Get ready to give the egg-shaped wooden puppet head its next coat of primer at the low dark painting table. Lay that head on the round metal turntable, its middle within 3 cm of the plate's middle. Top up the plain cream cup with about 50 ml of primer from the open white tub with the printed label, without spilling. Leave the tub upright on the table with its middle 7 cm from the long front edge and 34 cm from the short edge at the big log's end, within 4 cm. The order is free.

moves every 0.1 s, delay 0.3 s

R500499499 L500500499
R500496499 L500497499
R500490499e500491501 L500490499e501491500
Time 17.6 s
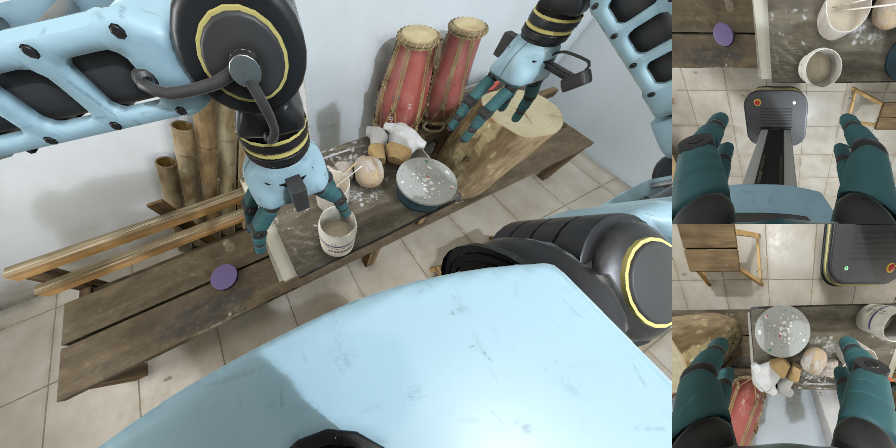C562 R572574348500600500411500455112t519434631i519566631m481566631r481434631e612552292 L485573291500600500589500545112t519566631i519434631m481434631r481566631e413528269

R499480499e500483501 L499480499e501482500
R499471498e499475501 L499471498e501474500
R499467498e499471502 L499468498e501471500
R500469498e500471501 L500469498e501471500
R500473499e500472500 L500473499e501473501
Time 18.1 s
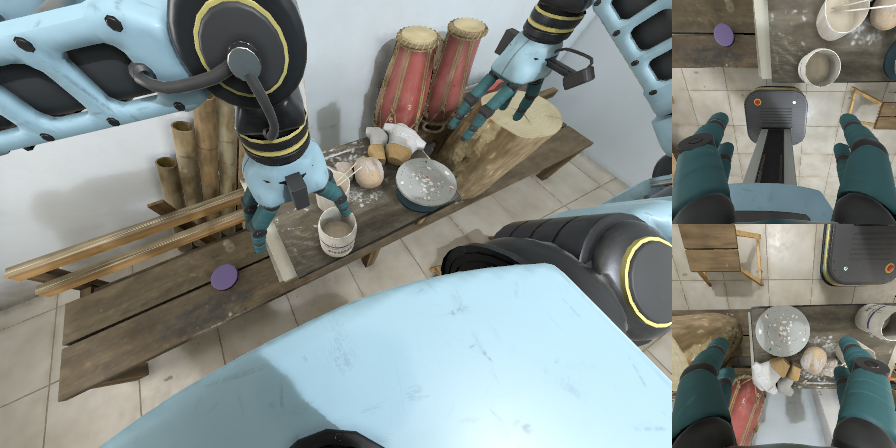C562 R578571346500600500410500456112t519434631i519566631m481566631r481434631e618548290 L491569290500600500590500544112t519566631i519434631m481434631r481566631e418524268

R500479499e501474498 L500479499e500476501
hold
hold
hold
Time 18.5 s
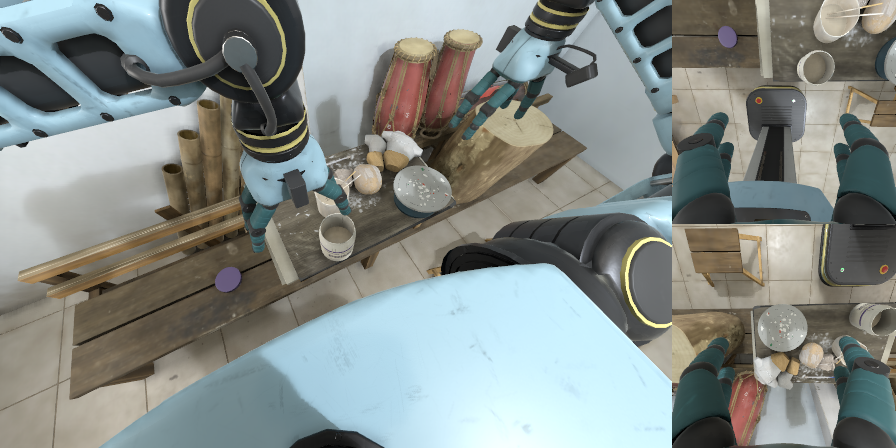C561 R571568345500600500410500456112t519434631i519566631m481566631r481434631e611545290 L484566289500600500590500544112t519566631i519434631m481434631r481566631e412521267

hold
R495503497498504501500 L496499502
R491509494495509503500 L492500505
R484517490492515506500e499506502 L487500509e497502499
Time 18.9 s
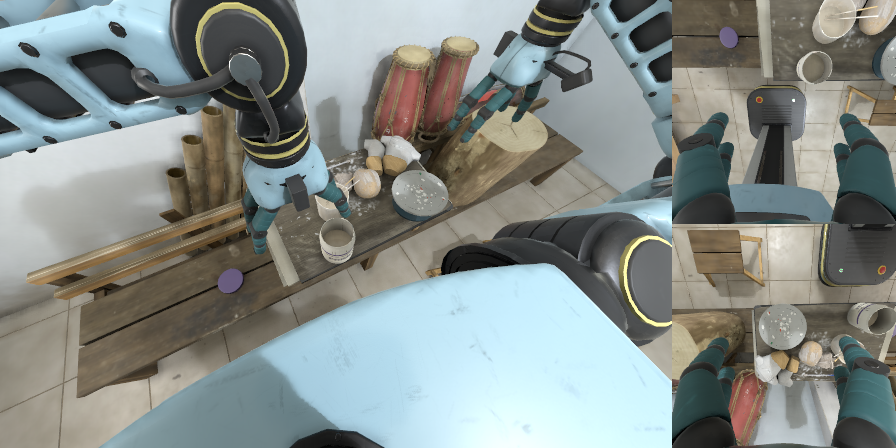C563 R571576345500600500410500457112t519434631i519566631m481566631r481434631e610553288 L483574290500600500590500543112t519566631i519434631m481434631r481566631e410529269

R479524487489521508500e499510500 L482500513
R473532484485529511500e499514499 L477499518
R467539480481535513500e500517496 L472499522
R463545477478540515500e502521490 L468499526
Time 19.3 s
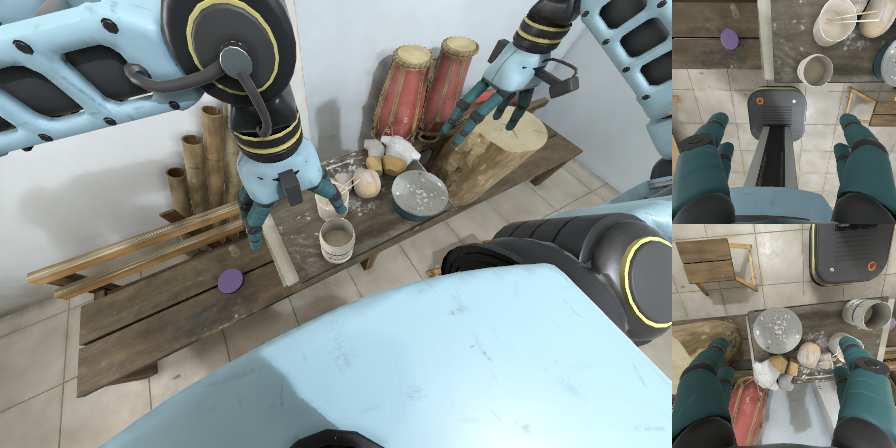C563 R567580342495600493405493470112t519434631i519566631m481566631r481434631e610554288 L480574292500600500590500543112t519566631i519434631m481434631r481566631e408530268

R460549475476543517500e502523486 L465500528
R458552474475544517500e504529478 L465500528
R457552473475545518500e503533472 L466499527
R457552472475546518500e500542465 L470499523
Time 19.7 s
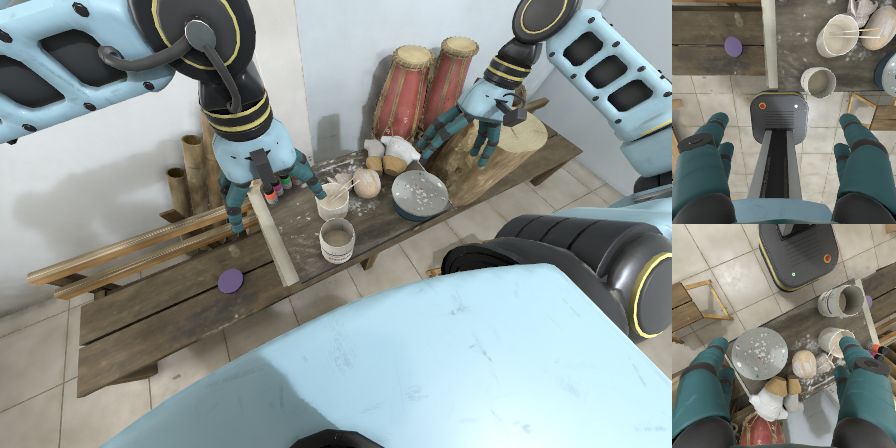C563 R556594336474594478404477512112t519434631i519566631m481566631r481434631e610560286 L471574300500600499590500543112t519566631i519434631m481434631r481566631e404532266

R457552472475546518500e498543459 L474499520
R457553472475546518500 L480500515
R457553471476546518500 L485500511
R458551471476544517500 L490500507
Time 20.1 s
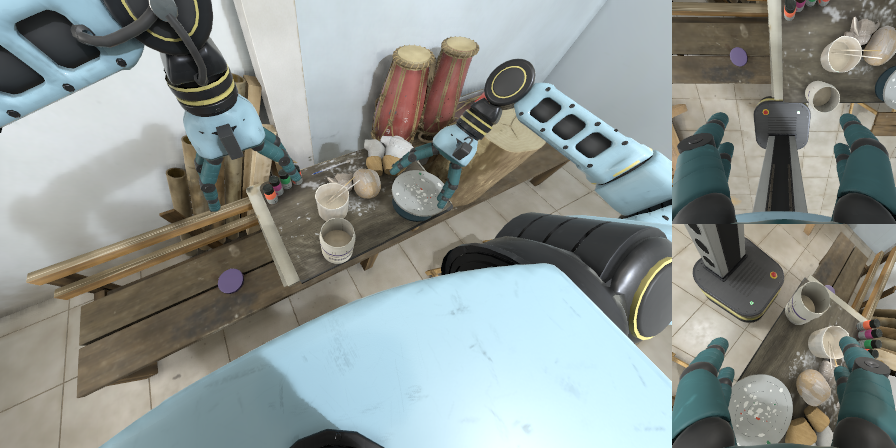C563 R542610328446580474428471562112t519434631i519566631m481566631r481434631e611572276 L461574309500600499590500543112t519566631i519434631m481434631r481566631e401534265

R460548473478543516500
R465542476480538514500
R469536479483533512500e487518458
R476529483486526510500e488513467
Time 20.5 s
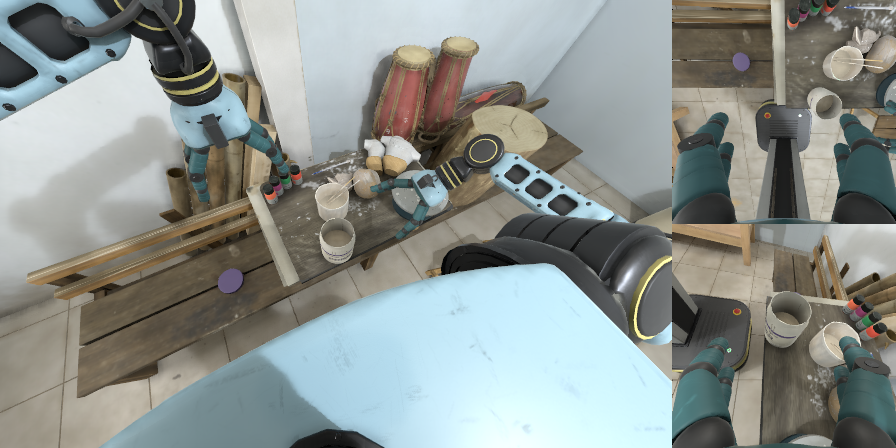C563 R528626320423562488470482594112t519434631i519566631m481566631r481434631e608582261 L458574312500600499590500543112t519566631i519434631m481434631r481566631e400534264

R482522487490520507500
R489514491494512505500
hold
hold
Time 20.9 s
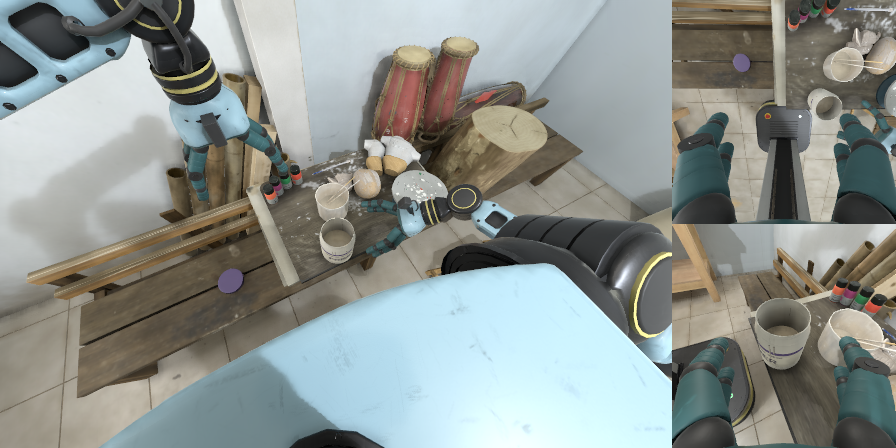C563 R519636315414552504503497600112t519434631i519566631m481566631r481434631e604588250 L457574313500600500590500543112t519566631i519434631m481434631r481566631e400534265

R500500499500501500500
R500499499
R500499499
hold
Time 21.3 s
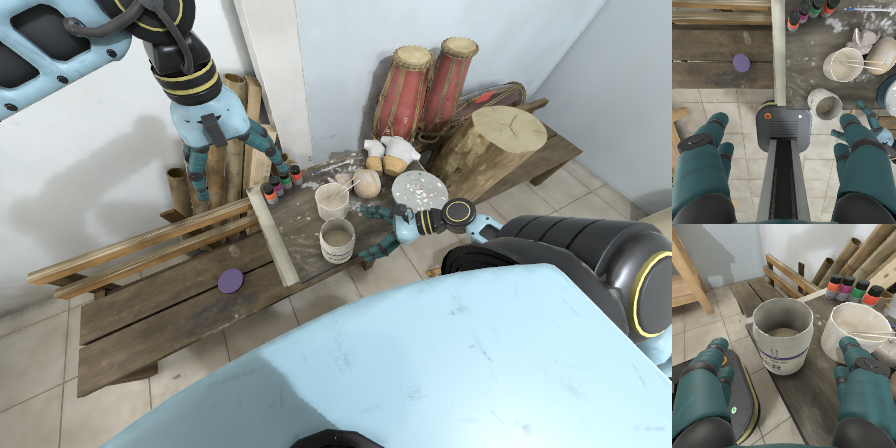C563 R517638314413550507508500600112t519434631i519566631m481566631r481434631e603589248 L458574313500600500590500543112t519566631i519434631m481434631r481566631e400534265

hold
L499499498
hold
R499499498
L500499498
hold
R500499499
hold
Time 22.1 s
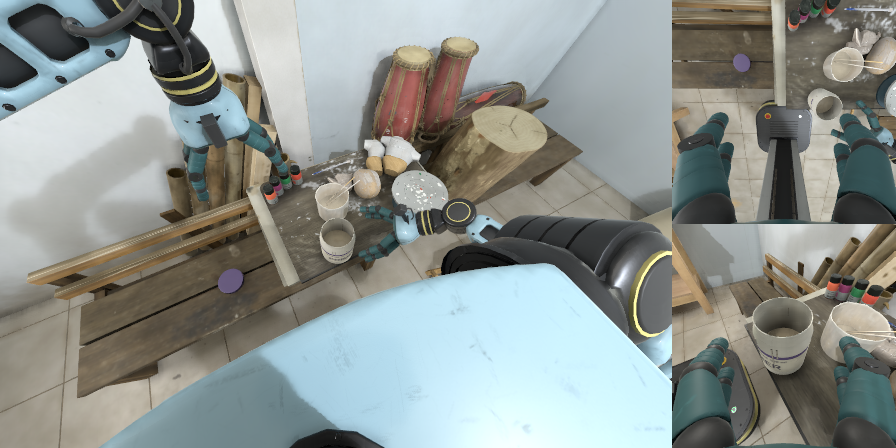C563 R517638314414550507508500600112t519434631i519566631m481566631r481434631e603589247 L457574312500600500590500543112t519566631i519434631m481434631r481566631e400534264

hold
R495503500
R489507500
R480514500
R473519501
R467523501
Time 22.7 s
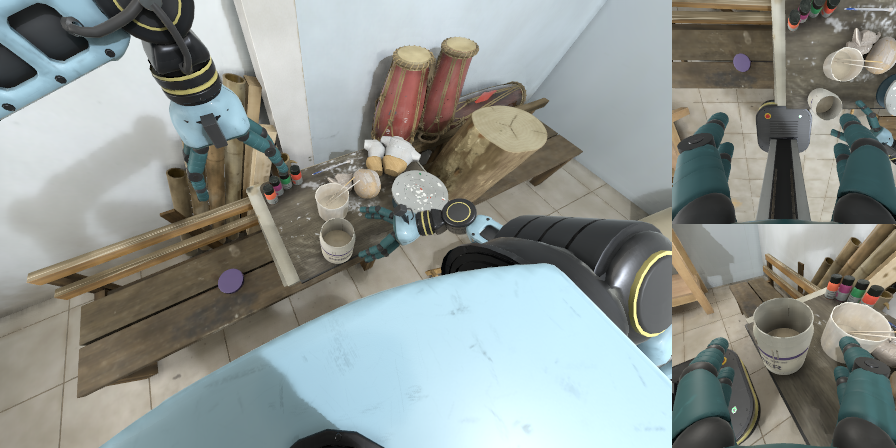C563 R517639314414550507508500600112t519434631i519566631m481566631r481434631e603589248 L458574312500600500590500543112t519566631i519434631m481434631r481566631e400534264

R465523501
R468521501
R472517500
R479512500
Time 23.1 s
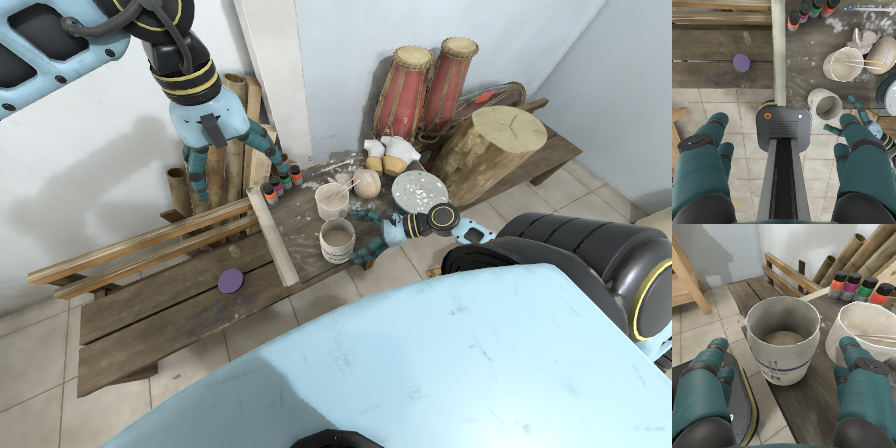C563 R508645315414550507508500600112t519434631i519566631m481566631r481434631e599595253 L458574312500600500590500543112t519566631i519434631m481434631r481566631e400534264

R485509500
hold
hold
hold
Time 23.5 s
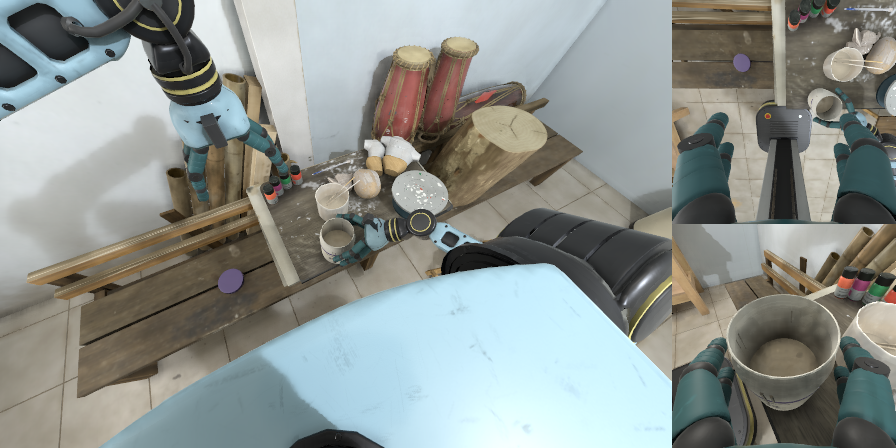C563 R500650315414550507508500600112t519434631i519566631m481566631r481434631e595600257 L458574312500600500590500543112t519566631i519434631m481434631r481566631e400534264

Rt500506500i500494500m500494500r500506500
R499499499t500512500i500488500m500488500r500512500
Rt500512500i500488500m500488500r500512500
Rt500511500m500489500r500511500
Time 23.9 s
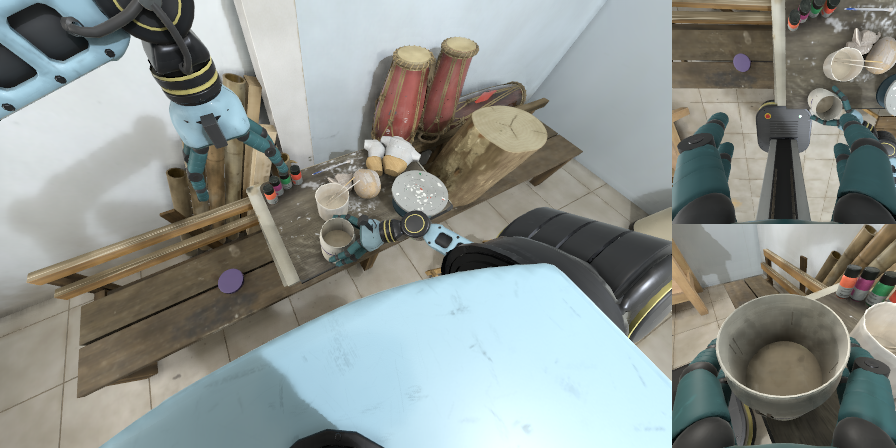C563 R498651316414550507508500600112t519434631i519566631m481566631r481434631e595601257 L458574312500600500590500543112t519566631i519434631m481434631r481566631e400534264

Rt500497500i500504500r500511500
Rt500505501i500491502m500493501r500506501
Rt500515502i500475503m500478502r500519502
Rt500525501i500460500m500465500r500533500
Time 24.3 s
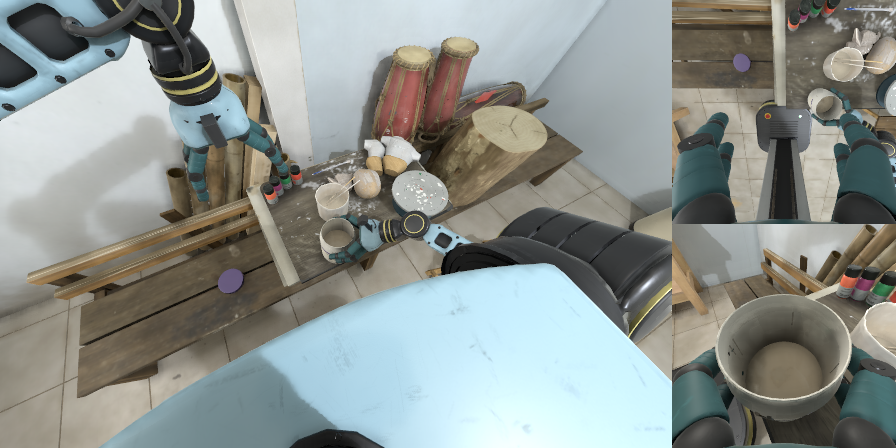C563 R498651315414550507508500600098t519444631i519559631m481555631r481446631e594601257 L458574312500600500590500543112t519566631i519434631m481434631r481566631e400534264

Rt500526501i500460499m500462499r500537499
R500497499i500463499
R500494499
R500490499
R500487499
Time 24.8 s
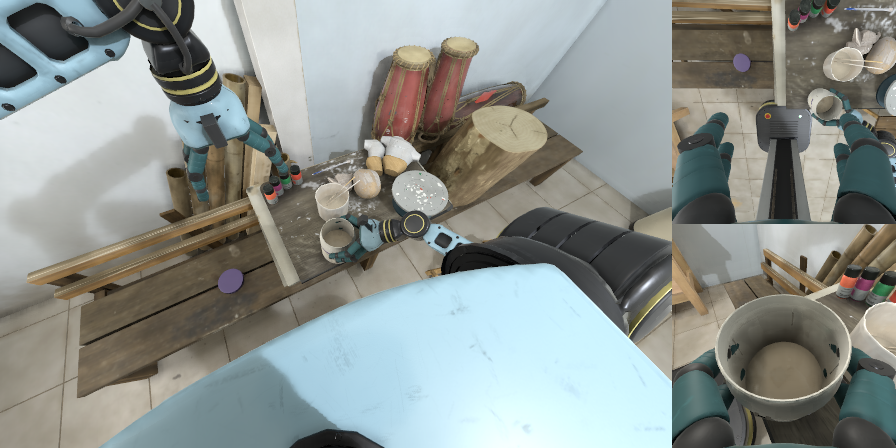C563 R498651315414550507508500600093t519446631i519554631m481553631r481447631e595601257 L458574312500600500590500543112t519566631i519434631m481434631r481566631e400534264

R500487499
R500488499
R500491499
hold
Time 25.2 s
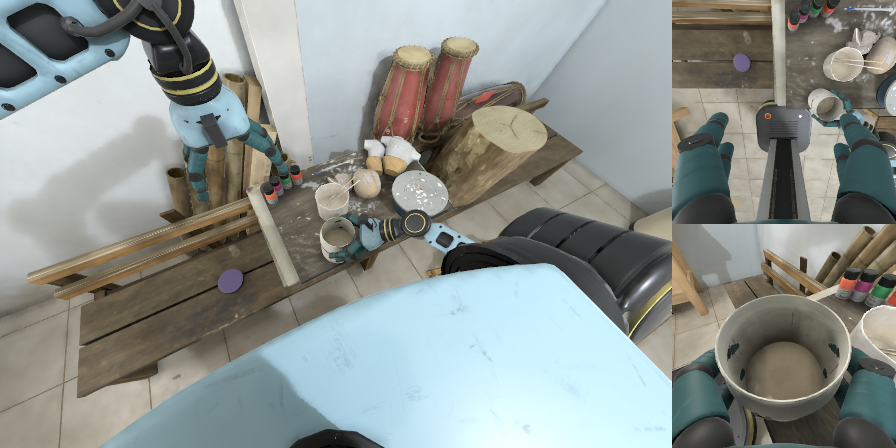C563 R498649315414550507508500600092t519446631i519554631m481553631r481447631e596600257 L458574312500600500590500543112t519566631i519434631m481434631r481566631e400534264

hold
hold
hold
R502498501499501498500
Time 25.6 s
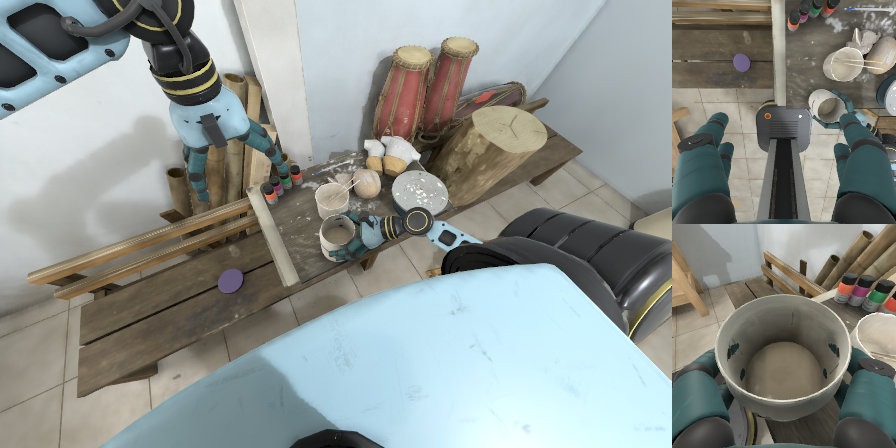C563 R498646315414550507508500600092t519446631i519554631m481553631r481447631e596599257 L458574312500600500590500543112t519566631i519434631m481434631r481566631e400534264

R504496502498503495500
R507493504496505491500
R509491506494507488500
R512489508492508485500
R513487510491510483500
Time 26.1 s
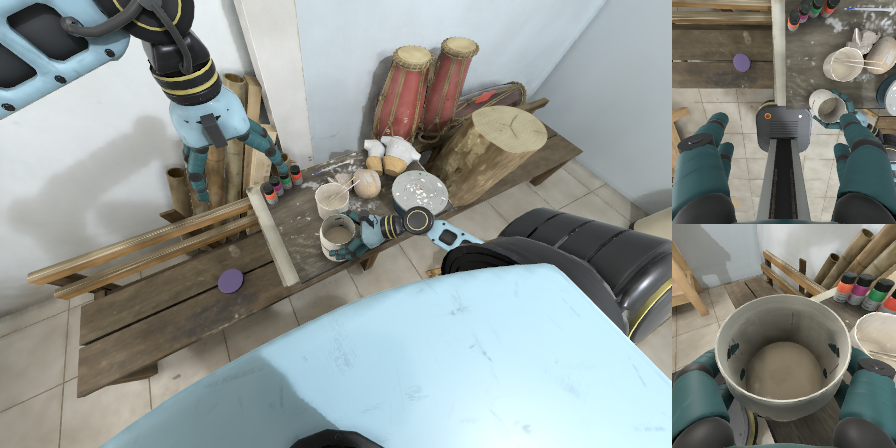C563 R499646316415553508510501600092t519446631i519554631m481553631r481447631e597598258 L458574312500600500590500543112t519566631i519434631m481434631r481566631e400534264

R513485513490510482500
R512485515489511482500
R510485517488511482500
R509485519488512482500
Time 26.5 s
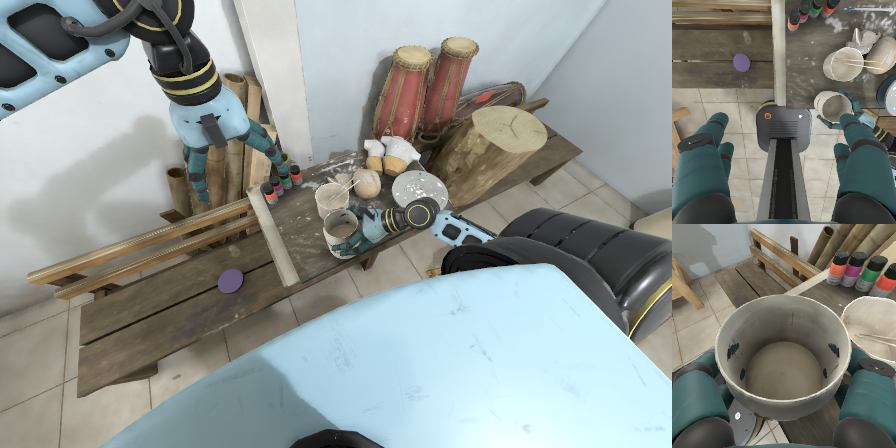C563 R503643318425566509519508598092t518446631i519554631m481553631r481447631e600596263 L458574312500600500590500543112t519566631i519434631m481434631r481566631e400534264

R507484520488512482500
R505484521487511482500
R503485522486511483500
R501485523486511484500
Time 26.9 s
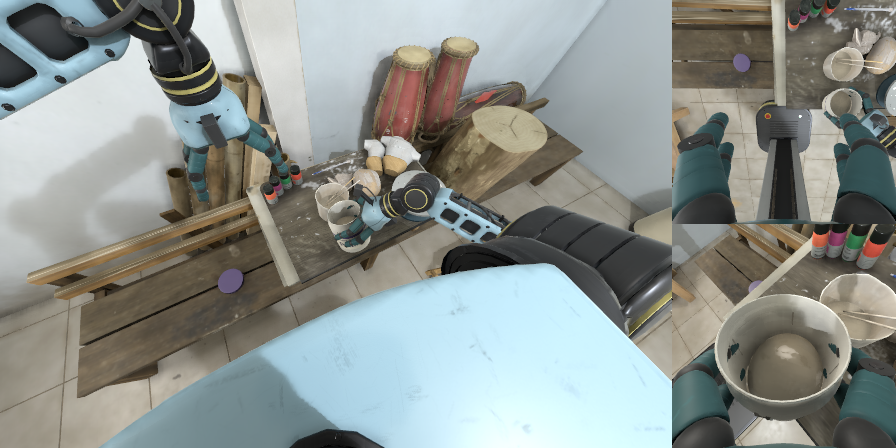C563 R506640324441580507533516593092t519446631i519554631m481553631r481447631e598596273 L458574312500600500590500543112t519566631i519434631m481434631r481566631e400534264

R500486522487510485500
R498487520488509487500
R498489516490507489500
R498491512492506492500
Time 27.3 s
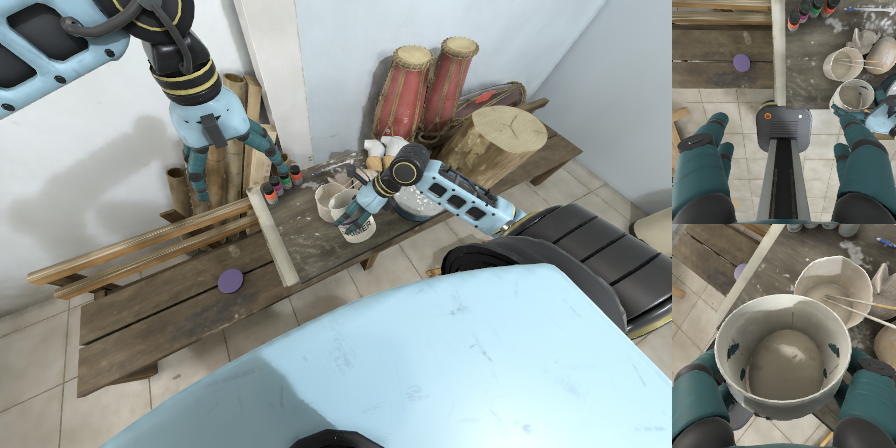C563 R508636331457590500547523585092t519446631i519554631m481553631r481447631e591598287 L458574312500600500590500543112t519566631i519434631m481434631r481566631e400534264

R498494507
R499496503498502497500
hold
Rt500527500i500461498m500462498r500538498
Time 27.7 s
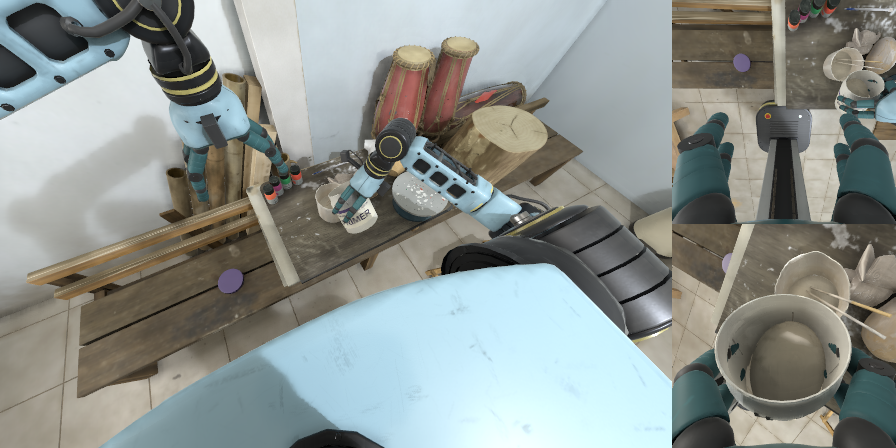C563 R508633336467594493556526578092t519446631i519554631m481553631r481447632e585598295 L458574312500600500590500543112t519566631i519434631m481434631r481566631e400534264

hold
hold
hold
hold
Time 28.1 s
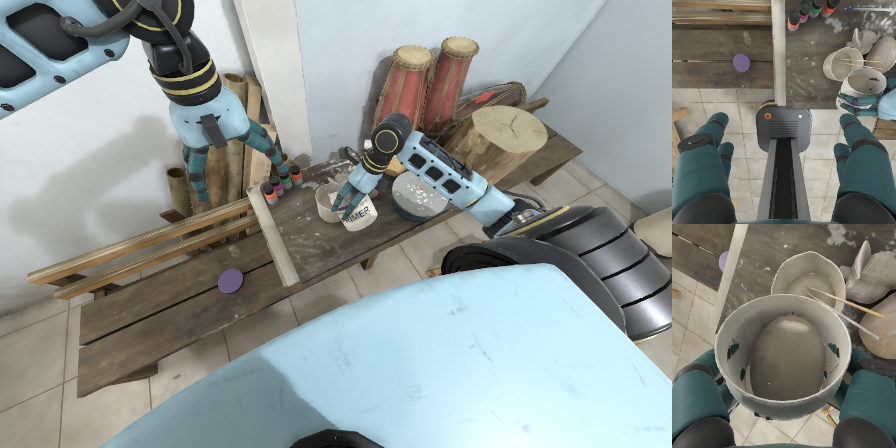C563 R508633336468595492558526578092t519446631i519554631m481553631r481447632e584598295 L458574312500600500590500543112t519566631i519434631m481434631r481566631e400534264

hold
hold
hold
R499498500498500498500
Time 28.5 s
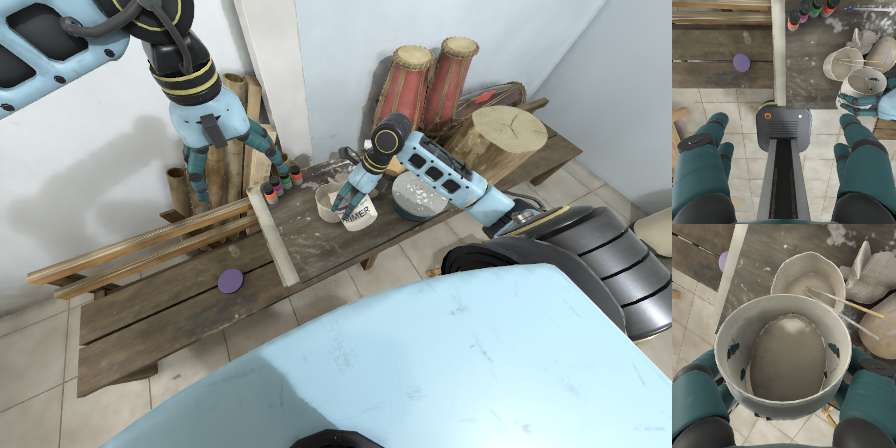C563 R508633336468595492558526578092t518446631i519554631m481553631r481447632e584598295 L458574312500600500590500543112t519566631i519434631m481434631r481566631e400534264

R499497500496500497500
R498497502493500494500
R497496502491500492500
R496497503489500491500e479496523
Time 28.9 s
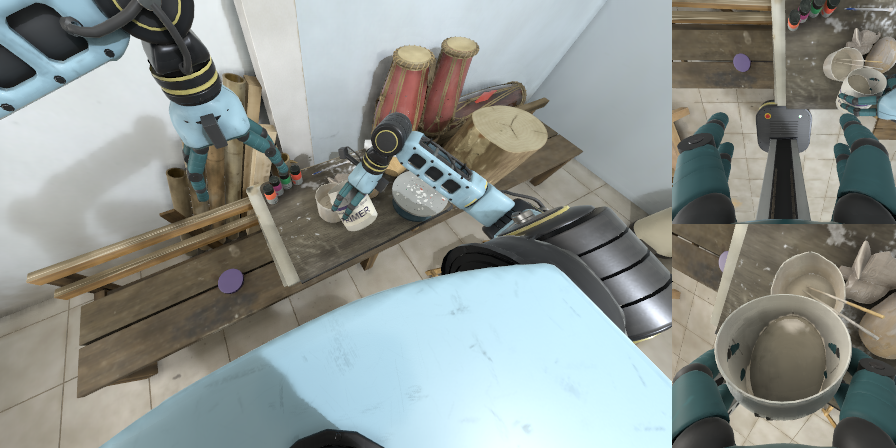C563 R508633337469595491558526577092t518446631i519554631m481553631r481447632e583599296 L458574312500600500590500543112t519566631i519434631m481434631r481566631e400534264

R495496503488500489500e479491526
R496497504487500488500e480487528
R496496503487500488500e479485528
R497496503488500489500e481485525
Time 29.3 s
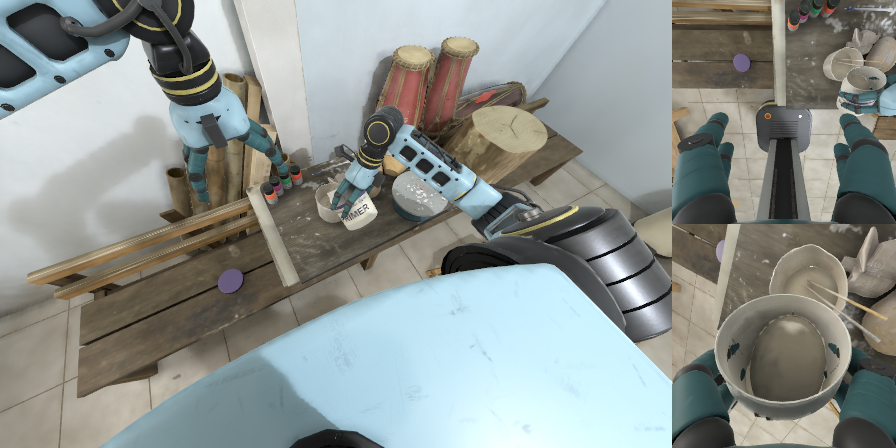C563 R507633337476595482560529575092t518446631i519554631m481553631r481447632e577598302 L458574312500600500590500543112t519566631i519434631m481434631r481566631e400534264

R497496503489500490500e482485522
R498496502491500491500e485487518
R499497501493500493500e488489514
hold
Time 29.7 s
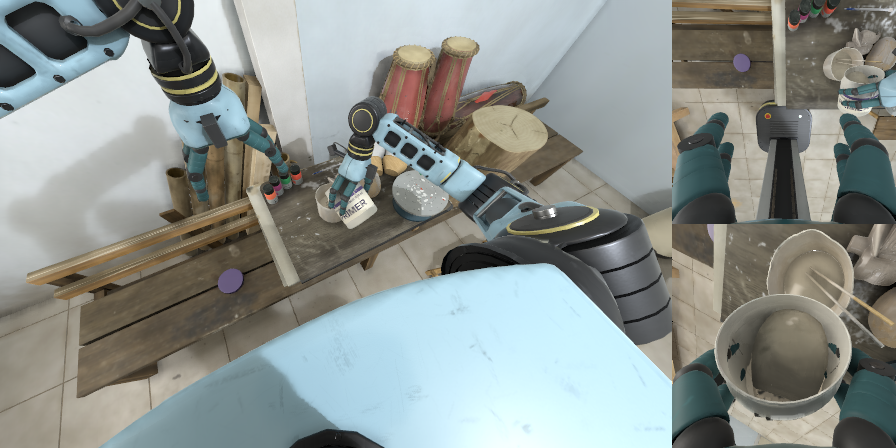C563 R506632338488594468564532570092t519446631i519554631m481553631r481447632e572593310 L458574312500600500590500543112t519566631i519434631m481434631r481566631e400534264

hold
hold
hold
hold
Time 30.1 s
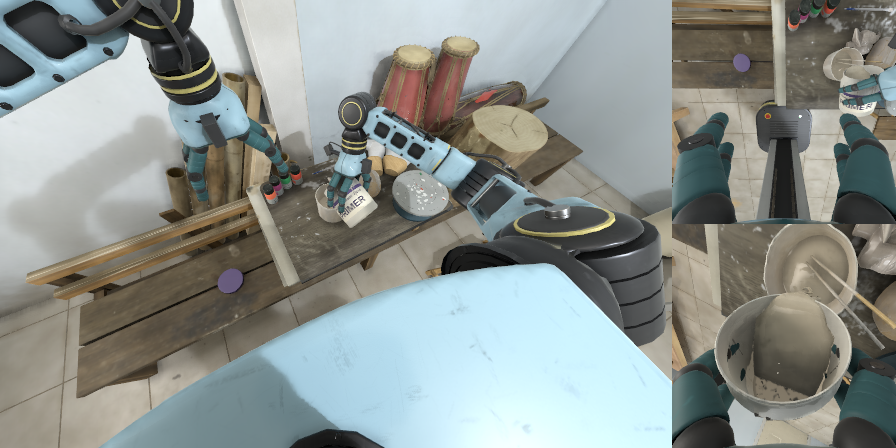C563 R506632339495592461566533568092t519446631i519554631m481553631r481447632e569590314 L458574312500600500590500543112t519566631i519434631m481434631r481566631e400534264

hold
hold
hold
hold
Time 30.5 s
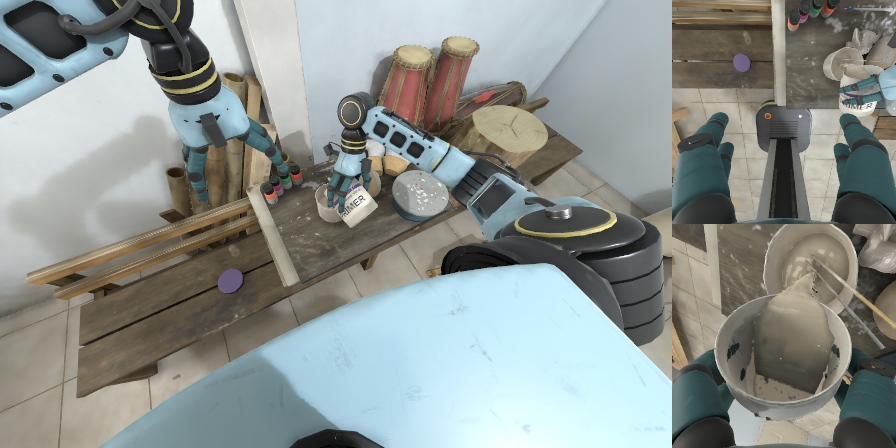C563 R506632339495592461566533568092t519446631i519554631m481553631r481447632e569590314 L458574312500600500590500543112t519566631i519434631m481434631r481566631e400534264

hold
hold
hold
hold
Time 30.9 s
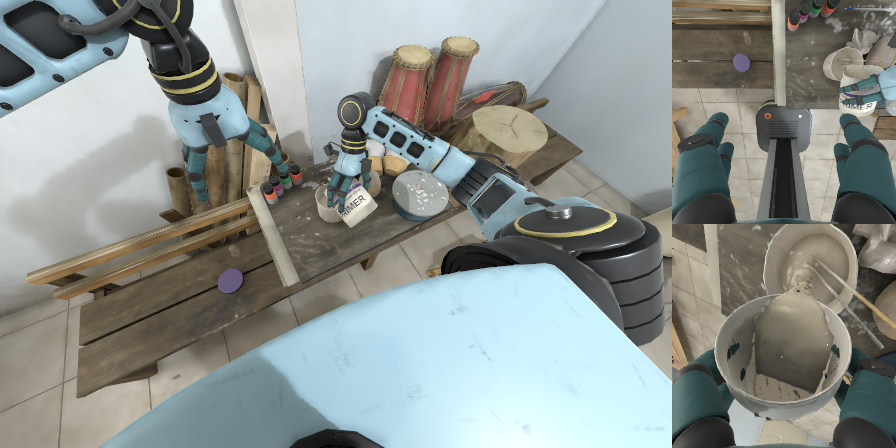C563 R506632339495592461566533568092t519446631i519554631m481553631r481447632e569590314 L458574312500600500590500543112t519566631i519434631m481434631r481566631e400534264

hold
hold
hold
hold
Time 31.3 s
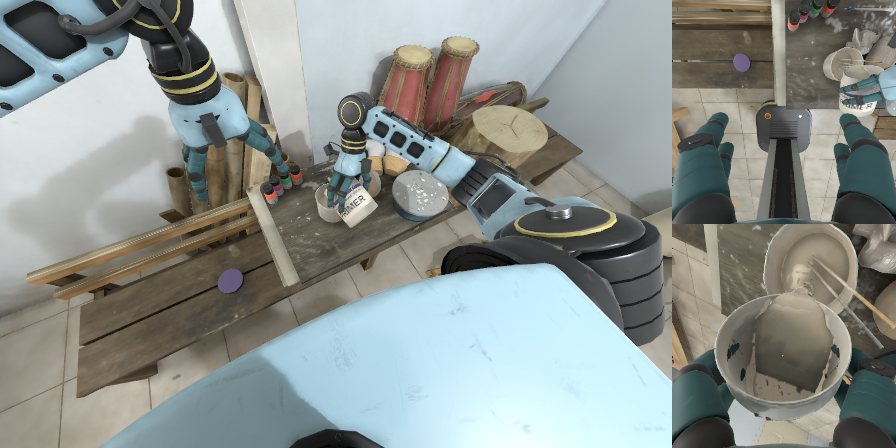C563 R506632339495592461566533568092t519446631i519554631m481553631r481447632e569590314 L458574312500600500590500543112t519566631i519434631m481434631r481566631e400534264

hold
hold
hold
hold
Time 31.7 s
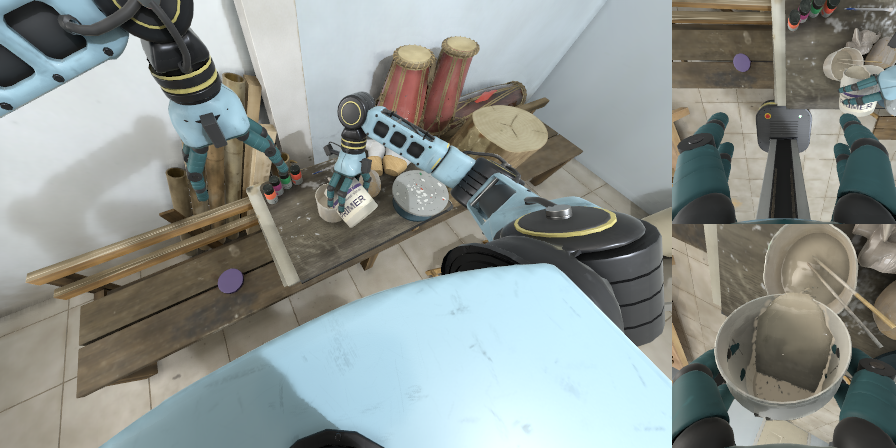C563 R506632339495592461566533568092t519446631i519554631m481553631r481447632e569590314 L458574312500600500590500543112t519566631i519434631m481434631r481566631e400534264

hold
hold
R500498499501500501500
Re505495501
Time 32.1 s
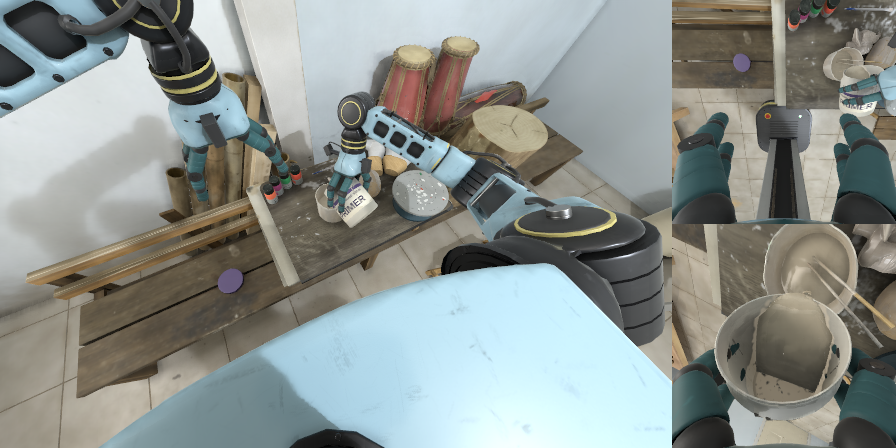C563 R506632339495592461566533568092t519446631i519554631m481553631r481447632e569590314 L458574312500600500590500543112t519566631i519434631m481434631r481566631e400534264

R500499499503500503500e509493501
R501499498504500503500
R501499498505500504500
R501498498505500504500
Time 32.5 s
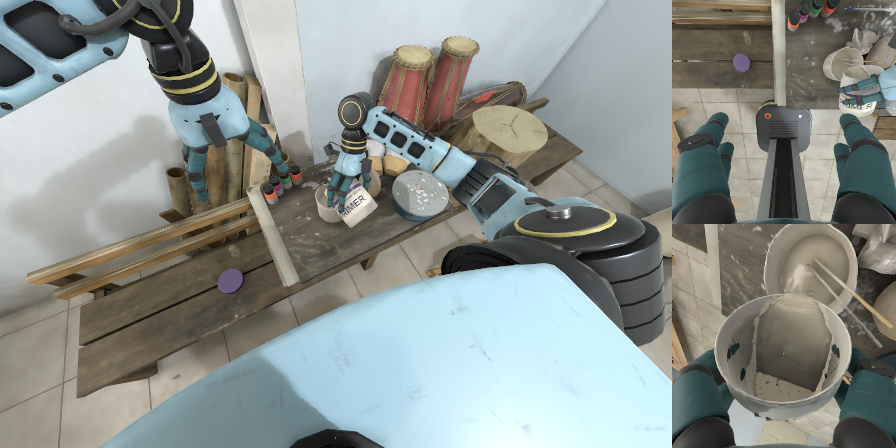C563 R506632339494592462565533568092t519446631i519554631m481553631r481447632e570590314 L458574312500600500590500543112t519566631i519434631m481434631r481566631e400534264

R501499498504500504500
R501499498503500503500
R500498498503500503500
R500498498503500503500
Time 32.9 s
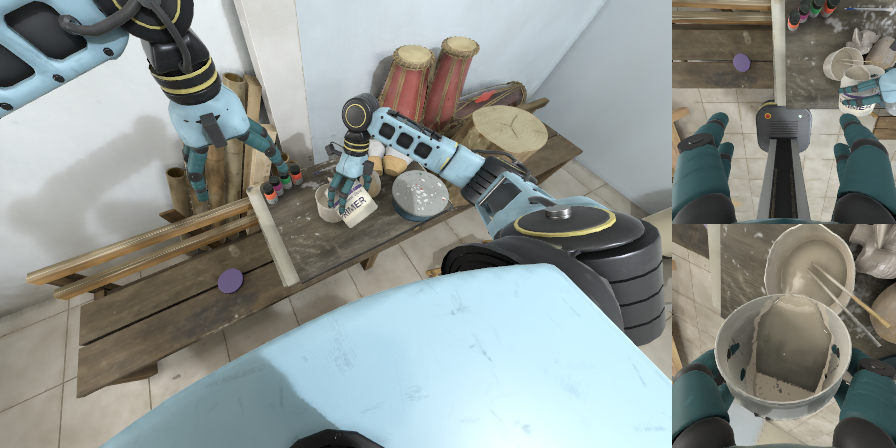C563 R506632338490594467564532570092t519446631i519554631m481553631r481447632e574588313 L458574312500600500590500543112t519566631i519434631m481434631r481566631e400534264

R501498498505500504500
R502499497507500506500
R503499496510500508500
R504500495512500511500e530490486
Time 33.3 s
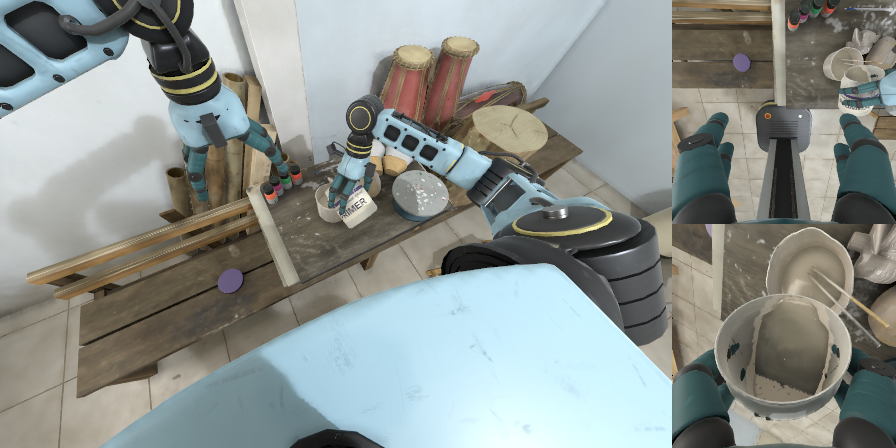C563 R506632338487594470563531571092t519446631i519554631m481553631r481447632e577588311 L458574312500600500590500543112t519566631i519434631m481434631r481566631e400534264

R506501493515500513500
R508502491516499515500
R511504490517498516500
R513507489518497516500
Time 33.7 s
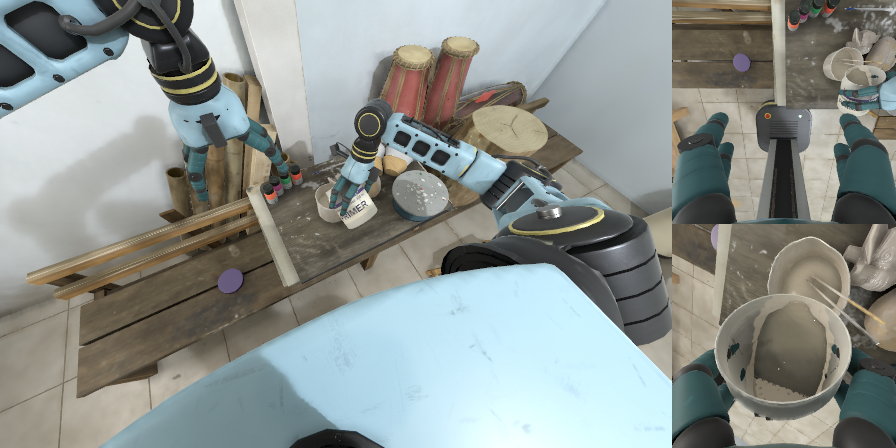C563 R507633338478596480560529574092t519446631i519554631m481553631r481447632e585586307 L458574312500600500590500543112t519566631i519434631m481434631r481566631e400534264

R514509489518496516500
R515510488518495517500
R515511489518495517500
R515512490517494517500
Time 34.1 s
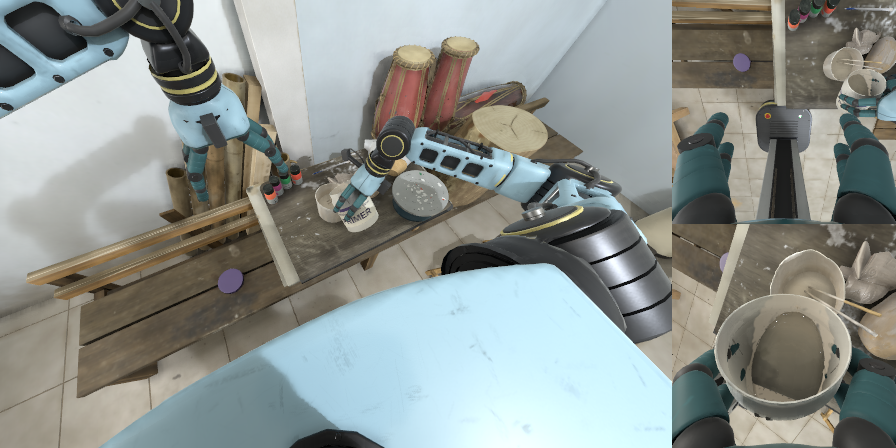C563 R510635336462593498555524580092t519446631i519554631m481553631r481447632e599576299 L458574312500600500590500543112t519566631i519434631m481434631r481566631e400534264

R514512492517494517500
R513512494517494517500
R512512495515495516500
R510510495513495515500
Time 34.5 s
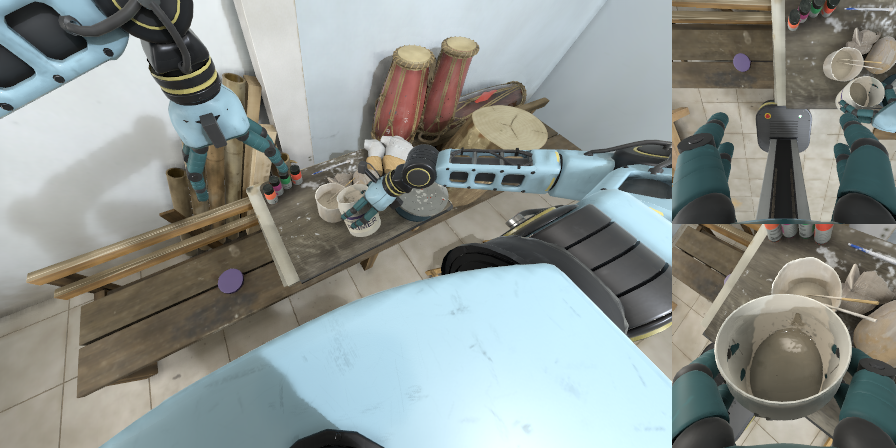C563 R514639333446583513547516587092t518446631i519554631m481553631r481447632e606558296 L458574312500600500590500543112t519566631i519434631m481434631r481566631e400534264

R509510495512496514500
R508510497512496514500
R507512498513497514500
R506514499512497513500
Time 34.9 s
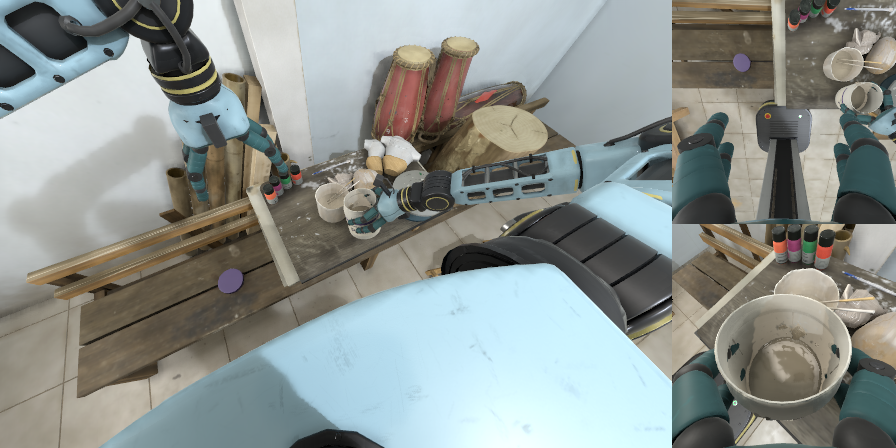C563 R517642333432569523539509591092t518446631i519554631m481553631r481447632e606553296 L458574312500600500590500543112t519566631i519434631m481434631r481566631e400534264

R505515498509498510500
R503514498506498507500e499518498
R502513498
R500509499
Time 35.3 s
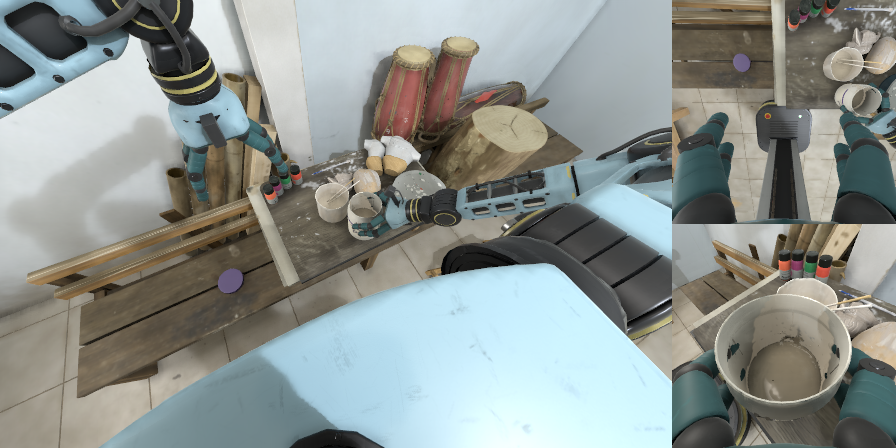C563 R519646333421555528535502594092t518446631i519554631m481553631r481447632e607559294 L458574312500600500590500543112t519566631i519434631m481434631r481566631e400534264

R500506499
R500503499
hold
hold
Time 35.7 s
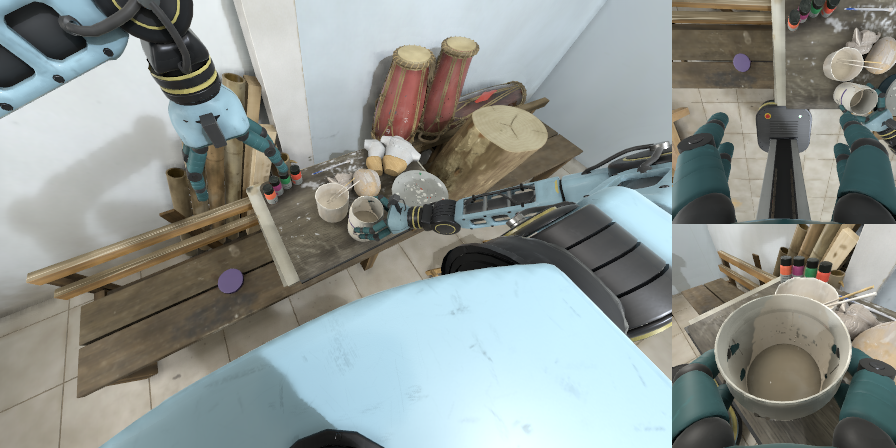C563 R519650332418550529534500594092t518446631i519554631m481553631r481447632e606563294 L457574312500600500590500543112t519566631i519434631m481434631r481566631e400534264

hold
hold
hold
Rt500526500i500463498m500463498r500537498
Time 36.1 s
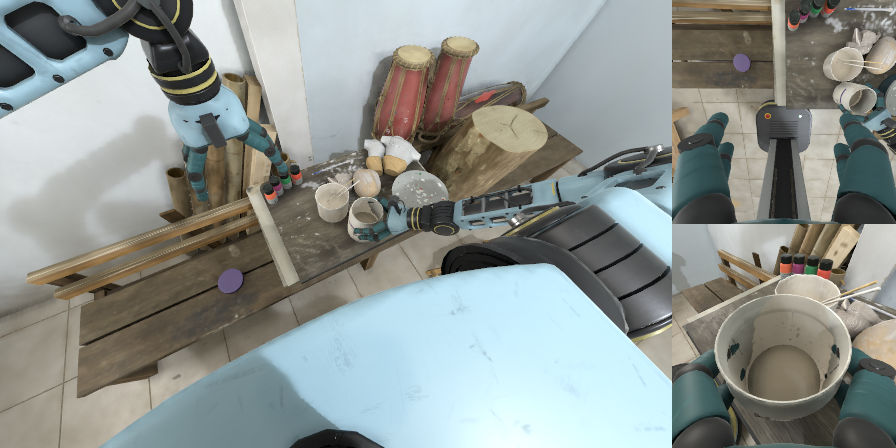C563 R519651332418550529534500594092t518446631i519554631m481553631r481447632e606563294 L457574312500600500590500543112t519566631i519434631m481434631r481566631e400534264

Rt500512501i500482501m500482501r500518501
Rt500499500i500501500m500501500r500499500
Rt500498500i500502500m500502500r500498500
Rt500496500i500504500m500504500r500496500
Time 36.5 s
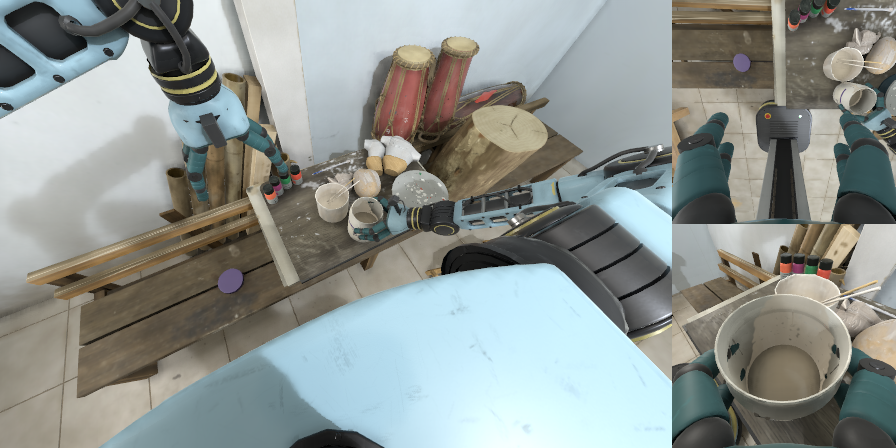C563 R519651332419550529534500594092t518446631i519554631m481553631r481447631e606563294 L458574312500600500590500543112t519566631i519434631m481434631r481566631e400534264

Rt500490500i500510500m500511500r500489500
Rt500489500i500511500
Rt500494500i500507500m500507500
Ri500502501r500498500
